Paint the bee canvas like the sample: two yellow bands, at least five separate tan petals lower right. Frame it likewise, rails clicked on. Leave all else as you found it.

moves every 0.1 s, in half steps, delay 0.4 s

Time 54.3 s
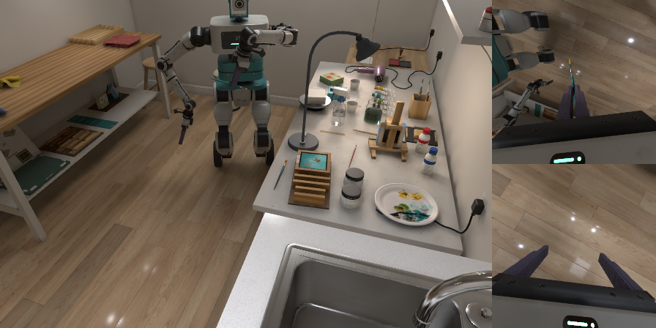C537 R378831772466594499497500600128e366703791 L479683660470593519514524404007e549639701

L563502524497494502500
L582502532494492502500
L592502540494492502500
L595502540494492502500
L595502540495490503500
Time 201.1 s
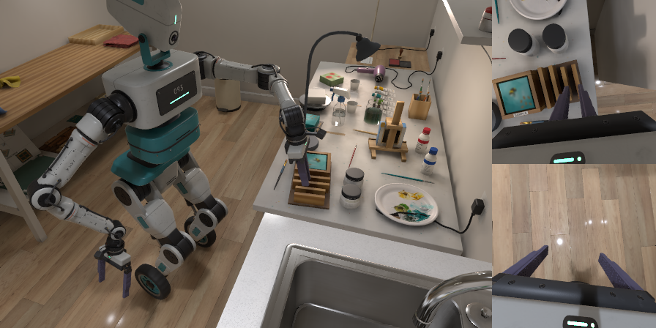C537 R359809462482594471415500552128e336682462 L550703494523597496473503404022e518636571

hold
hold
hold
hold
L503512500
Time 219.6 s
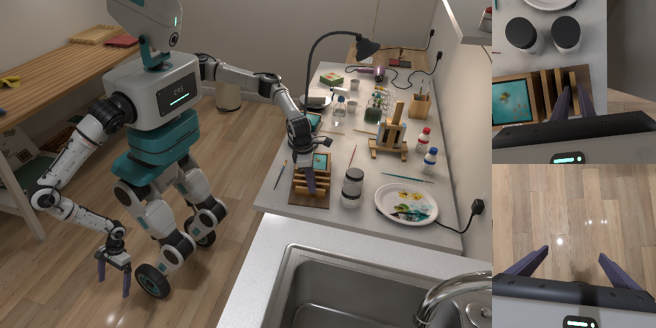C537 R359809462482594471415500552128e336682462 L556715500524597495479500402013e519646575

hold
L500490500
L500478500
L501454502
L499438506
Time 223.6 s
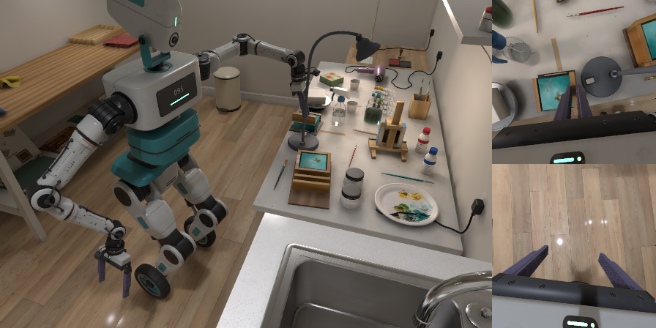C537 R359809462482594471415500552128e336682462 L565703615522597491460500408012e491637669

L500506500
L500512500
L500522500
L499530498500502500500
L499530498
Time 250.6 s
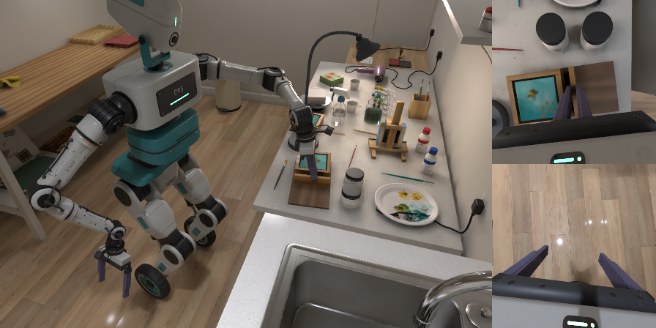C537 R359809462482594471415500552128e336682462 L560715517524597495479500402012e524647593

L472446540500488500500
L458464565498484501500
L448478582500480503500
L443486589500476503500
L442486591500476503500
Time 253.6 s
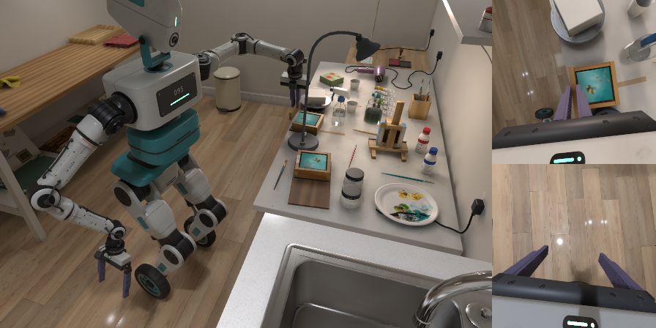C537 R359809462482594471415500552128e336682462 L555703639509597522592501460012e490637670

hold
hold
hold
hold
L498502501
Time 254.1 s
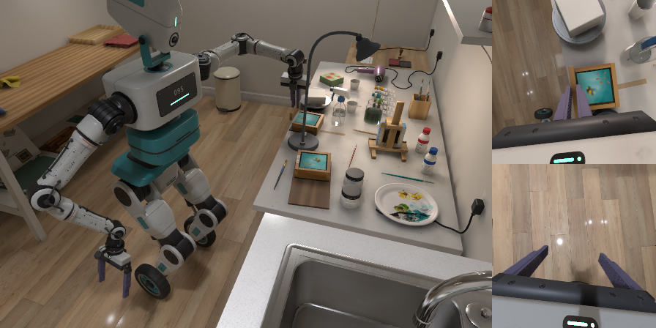C537 R359809462482594471415500552128e336682462 L555703639509597523592500460012e490636670

L498506501501500502500
L500512503
L501520502501500502500
L500526500
L502528499
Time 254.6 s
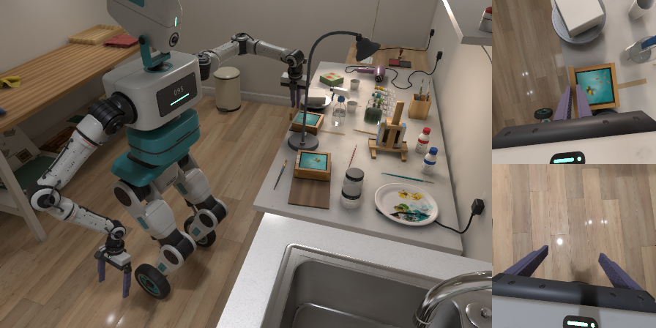C537 R359809462482594471415500552128e336682462 L555703639509597523592501460012e490637670

L503526500
L502520499
L502516499
L502510499
L502506499
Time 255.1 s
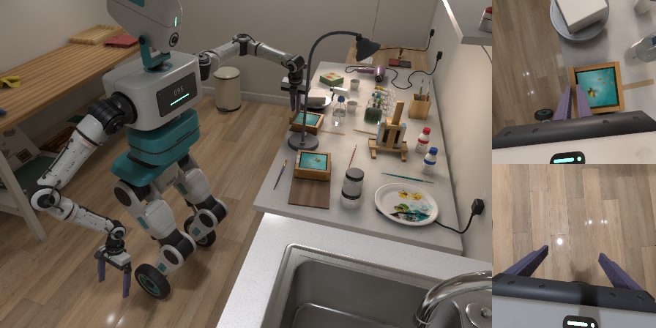C537 R359809462482594471415500552128e336682462 L555709639508597523592502460012e491637670

hold
hold
hold
L500502500
hold
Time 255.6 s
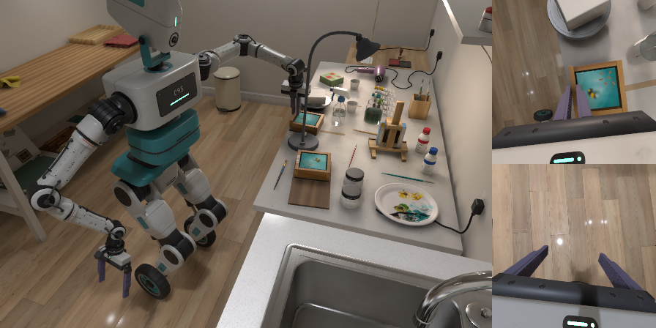C537 R359809462482594471415500552128e336682462 L556713639508597523592502460012e492638669

L502504499
L503506500
L501506502
L500506500
hold
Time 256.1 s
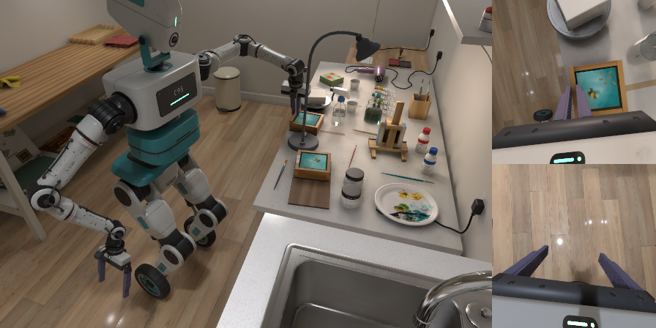C537 R359809462482594471415500552128e336682462 L556713639508597523592502460012e492638669

hold
hold
L500500500500500500508
hold
L500500500500500500510
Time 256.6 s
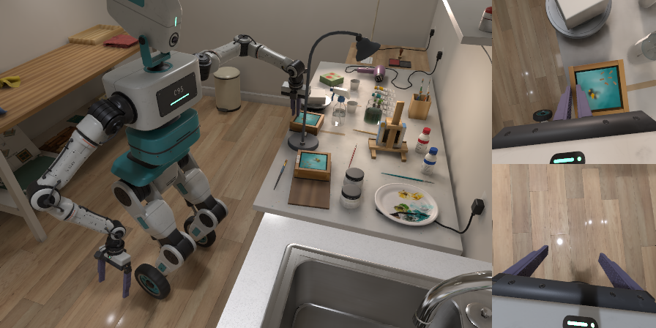C537 R359809462482594471415500552128e336682462 L556714639508597523592502460012e492638669

L500500500500500500508
hold
L500496500
L497494500498500501500
L492494499490500503500
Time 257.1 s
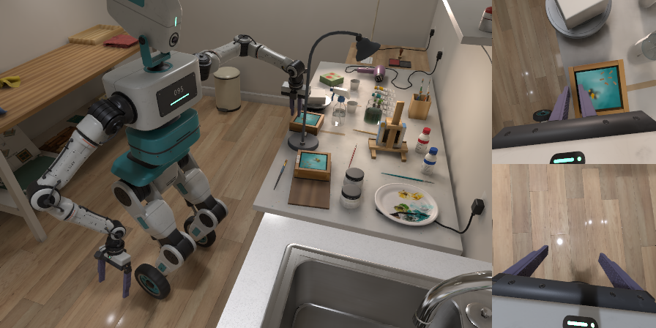C537 R359809462482594471415500552128e336682462 L556714639508597523592502460022e492638669

L486496498480500507500
L482498498475500510500
L482502498473500510500
L486508498479500508500
L492510499488500504500
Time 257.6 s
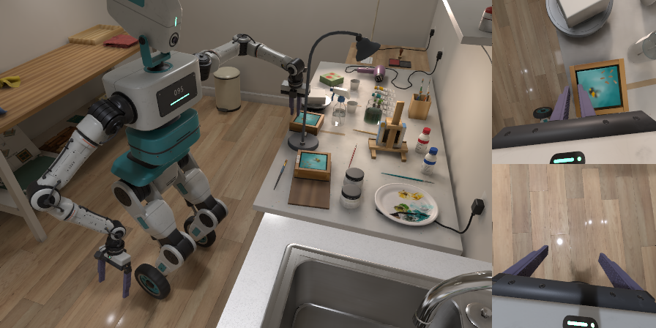C537 R359809462482594471415500552128e336682462 L555713639507598518592501460021e490637670

L497508500
L498506501
hold
hold
L498510501
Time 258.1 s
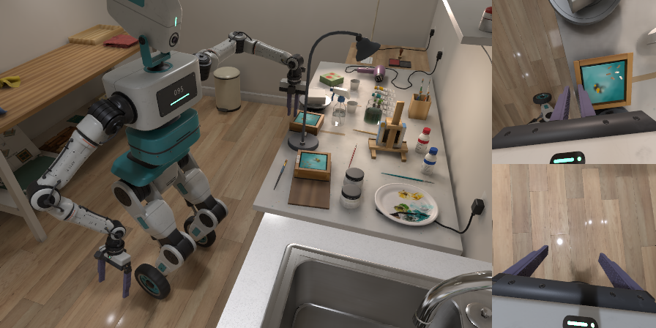C537 R359809462482594471415500552128e336682462 L551715638500600500592500460021e486635673

L498514501
L498520501
L498526501
L498530501
L497534502501500504500
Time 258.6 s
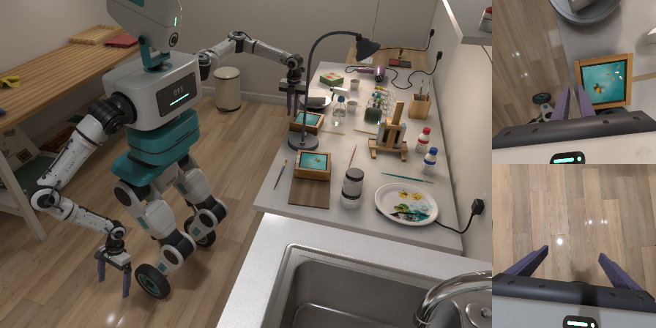C537 R359809462482594471415500552128e336682462 L551715638501600500592499460021e485635673

hold
hold
L497526502
L497514502502500506503
L498492501
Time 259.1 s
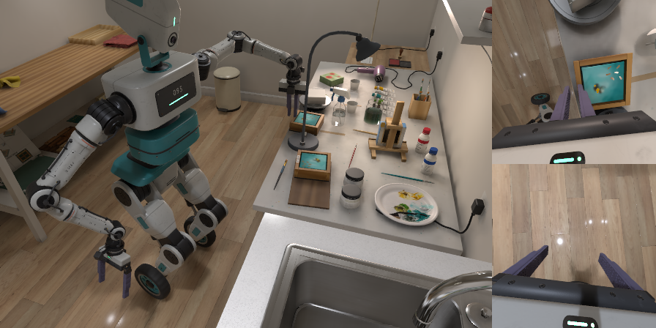C537 R359810462483594471415500552128e336682462 L551715638502600499592497460020e485635673

L498466501502500503530
L499434498
L499422498501500502533
L500436500
L500458500
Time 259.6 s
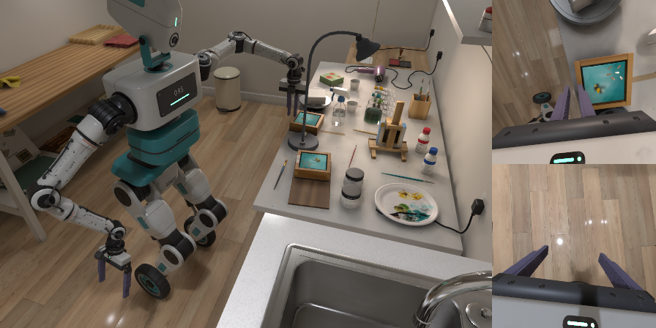C537 R359809462482594471415500552128e336683462 L551712638500600500592500460037e485635673

L500480500500500500500
hold
hold
hold
hold
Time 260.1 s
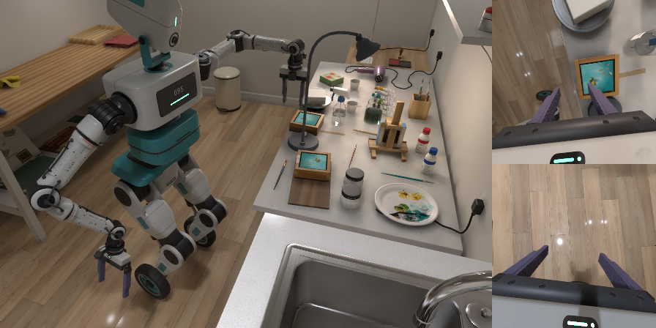C537 R359809462482594471415500552128e336682462 L551697638500600500592500460070e485634673

L500500500
hold
hold
hold
hold
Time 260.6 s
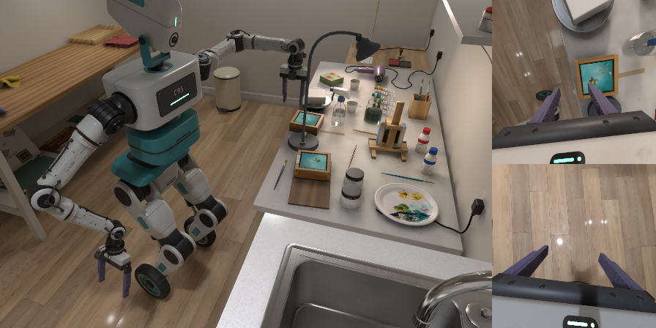C537 R359809462482594471415500552128e336682462 L551698638500600500592500460070e485634673

hold
hold
hold
hold
hold
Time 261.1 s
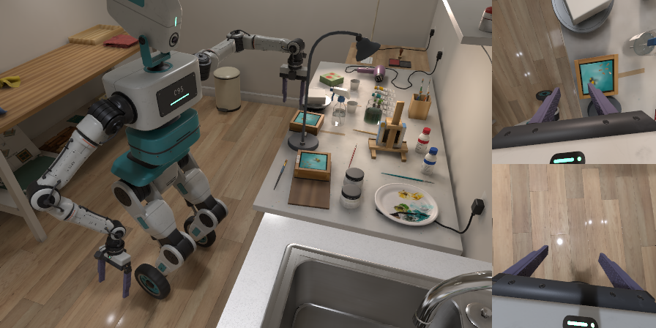C537 R359809462482594471415500552128e336682462 L551697638500600500592500460070e485634673

hold
hold
hold
hold
hold
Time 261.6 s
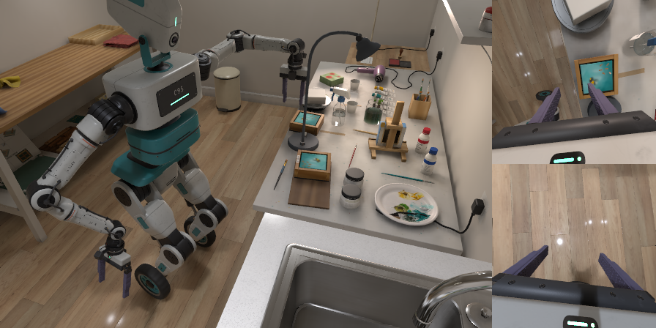C537 R359809462482594471415500552128e336682462 L551697638500600500592500460070e485634673

done
